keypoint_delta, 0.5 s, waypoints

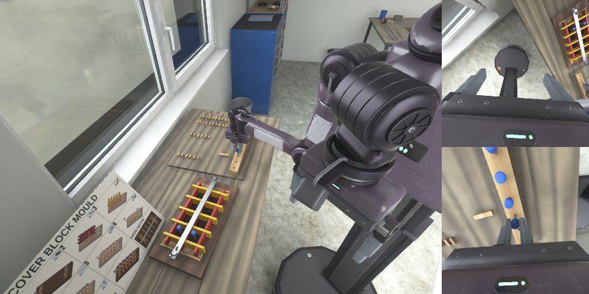R 44 766 834, 0 100 0, 89 0 -46, 14. L 146 334 191, 0 100 0, -55 0 84, 110. Base. Camera 854, -4 66 75, 100 5 0

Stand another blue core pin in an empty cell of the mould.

R486454467512499493487499506 L500500500501500500501500500 B500500500
